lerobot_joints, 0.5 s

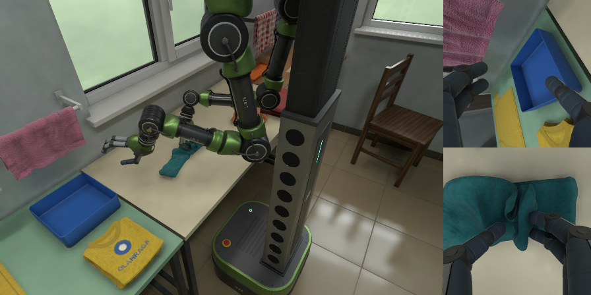R joints -35 3 93 29 -77 122, 412 59 183, 0 -9 -100, 2 -100 9, 28, tips 0 -23 145, 12 22 147, -12 22 146. L joints 38 -21 136 10 -92 1, 415 435 376, 78 45 -44, -29 -37 -88, 70, tips 0 44 146, 12 -44 147, -12 -43 147. Torso joints 658. Base. Camera -327 809 979, 46 -63 -62, -82 -57 -3
{"right_j1.pos": -34.7, "right_j2.pos": 3.3, "right_j3.pos": 92.7, "right_j4.pos": 29.1, "right_j5.pos": -76.7, "right_j6.pos": 121.6, "right_grip.pos": 22, "right_thumb_x.pos": 0.0, "right_thumb_y.pos": -22.9, "right_thumb_z.pos": 145.3, "right_index_x.pos": 11.5, "right_index_y.pos": 22.0, "right_index_z.pos": 146.6, "right_middle_x.pos": -11.5, "right_middle_y.pos": 21.9, "right_middle_z.pos": 146.4, "left_j1.pos": 37.9, "left_j2.pos": -20.6, "left_j3.pos": 136.4, "left_j4.pos": 9.7, "left_j5.pos": -92.4, "left_j6.pos": 0.7, "left_grip.pos": 56, "left_thumb_x.pos": 0.0, "left_thumb_y.pos": 44.1, "left_thumb_z.pos": 145.7, "left_index_x.pos": 11.5, "left_index_y.pos": -43.5, "left_index_z.pos": 146.8, "left_middle_x.pos": -11.5, "left_middle_y.pos": -43.3, "left_middle_z.pos": 146.6, "t1.pos": 657.5, "forward.pos": 0.0, "left.pos": 0.0, "turn_left.pos": 0.0}

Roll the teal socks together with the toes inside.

{"right_j1.pos": -31.8, "right_j2.pos": 1.3, "right_j3.pos": 94.0, "right_j4.pos": 38.4, "right_j5.pos": -73.3, "right_j6.pos": 116.7, "right_grip.pos": 34, "right_thumb_x.pos": 0.0, "right_thumb_y.pos": -30.4, "right_thumb_z.pos": 145.4, "right_index_x.pos": 11.5, "right_index_y.pos": 31.7, "right_index_z.pos": 146.7, "right_middle_x.pos": -11.5, "right_middle_y.pos": 29.0, "right_middle_z.pos": 146.4, "left_j1.pos": 37.9, "left_j2.pos": -20.6, "left_j3.pos": 136.4, "left_j4.pos": 9.7, "left_j5.pos": -92.4, "left_j6.pos": 0.7, "left_grip.pos": 56, "left_thumb_x.pos": 0.0, "left_thumb_y.pos": 43.9, "left_thumb_z.pos": 145.3, "left_index_x.pos": 11.5, "left_index_y.pos": -43.8, "left_index_z.pos": 146.7, "left_middle_x.pos": -11.5, "left_middle_y.pos": -43.7, "left_middle_z.pos": 146.6, "t1.pos": 657.5, "forward.pos": 0.0, "left.pos": -0.2, "turn_left.pos": 0.0}
